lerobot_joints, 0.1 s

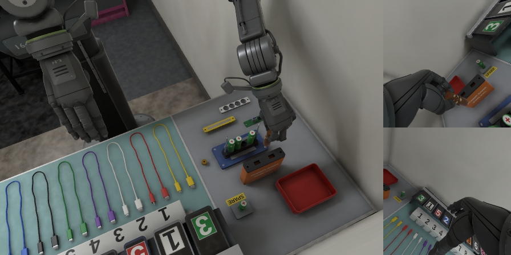R joints 137 5 -113 101 -84 67 -87, 469 75 379, 0 0 -100, 100 0 0, 81, tips 13 -10 103, 18 89 104, 3 90 105, -11 90 102, -24 88 86. L joints 65 73 -70 96 59 -56 28, 557 426 181, -1 14 -99, -100 0 1, 9, tips 11 -28 104, 22 -50 106, 5 -48 105, -9 -35 47, -18 -35 43. Torso joints 784. Base. Camera 805 147 774, -50 16 -85, 39 92 -6
{"right_j1.pos": 136.8, "right_j2.pos": 4.9, "right_j3.pos": -113.1, "right_j4.pos": 101.1, "right_j5.pos": -84.1, "right_j6.pos": 66.5, "right_j7.pos": -86.9, "right_grip.pos": 100, "right_thumb_x.pos": 12.5, "right_thumb_y.pos": -10.4, "right_thumb_z.pos": 103.3, "right_index_x.pos": 17.8, "right_index_y.pos": 89.0, "right_index_z.pos": 104.3, "right_middle_x.pos": 3.3, "right_middle_y.pos": 89.6, "right_middle_z.pos": 105.3, "right_ring_x.pos": -10.6, "right_ring_y.pos": 89.9, "right_ring_z.pos": 102.2, "right_little_x.pos": -23.7, "right_little_y.pos": 87.8, "right_little_z.pos": 85.8, "left_j1.pos": 64.8, "left_j2.pos": 73.0, "left_j3.pos": -70.0, "left_j4.pos": 96.3, "left_j5.pos": 59.0, "left_j6.pos": -56.3, "left_j7.pos": 27.6, "left_grip.pos": 11, "left_thumb_x.pos": 11.5, "left_thumb_y.pos": -28.1, "left_thumb_z.pos": 104.1, "left_index_x.pos": 22.2, "left_index_y.pos": -50.2, "left_index_z.pos": 105.6, "left_middle_x.pos": 4.8, "left_middle_y.pos": -48.3, "left_middle_z.pos": 104.5, "left_ring_x.pos": -8.8, "left_ring_y.pos": -35.3, "left_ring_z.pos": 47.5, "left_little_x.pos": -18.3, "left_little_y.pos": -34.8, "left_little_z.pos": 43.2, "t1.pos": 783.9, "forward.pos": 0.0, "left.pos": 0.0, "turn_left.pos": 0.0}

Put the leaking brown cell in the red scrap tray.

{"right_j1.pos": 136.9, "right_j2.pos": 5.0, "right_j3.pos": -113.0, "right_j4.pos": 101.3, "right_j5.pos": -84.0, "right_j6.pos": 66.6, "right_j7.pos": -86.9, "right_grip.pos": 100, "right_thumb_x.pos": 12.5, "right_thumb_y.pos": -10.3, "right_thumb_z.pos": 103.3, "right_index_x.pos": 17.8, "right_index_y.pos": 89.0, "right_index_z.pos": 104.3, "right_middle_x.pos": 3.3, "right_middle_y.pos": 89.6, "right_middle_z.pos": 105.3, "right_ring_x.pos": -10.6, "right_ring_y.pos": 89.9, "right_ring_z.pos": 102.2, "right_little_x.pos": -23.7, "right_little_y.pos": 87.8, "right_little_z.pos": 85.8, "left_j1.pos": 67.7, "left_j2.pos": 62.4, "left_j3.pos": -71.5, "left_j4.pos": 76.7, "left_j5.pos": 62.1, "left_j6.pos": -52.4, "left_j7.pos": 17.3, "left_grip.pos": 0, "left_thumb_x.pos": 15.3, "left_thumb_y.pos": -52.4, "left_thumb_z.pos": 93.3, "left_index_x.pos": 17.8, "left_index_y.pos": -35.4, "left_index_z.pos": 99.8, "left_middle_x.pos": 4.5, "left_middle_y.pos": -39.2, "left_middle_z.pos": 100.2, "left_ring_x.pos": -9.0, "left_ring_y.pos": -35.4, "left_ring_z.pos": 47.3, "left_little_x.pos": -17.7, "left_little_y.pos": -34.1, "left_little_z.pos": 43.8, "t1.pos": 783.6, "forward.pos": 0.0, "left.pos": -0.1, "turn_left.pos": 0.0}
